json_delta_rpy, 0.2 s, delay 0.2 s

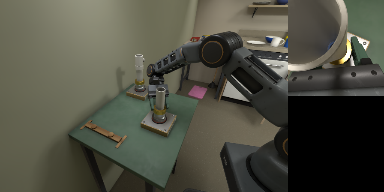R 447 -225 105, -23 75 -62, 96 29 -1, 60. Camera 404 302 513, 18 -81 -55, -98 -21 -1

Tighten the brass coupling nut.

{"arm": {"position": {"x": -0.6, "y": 0.0, "z": 0.0}, "rotation": {"roll": 0.0, "pitch": 0.0, "yaw": -7.8}, "grip": 0.57}}
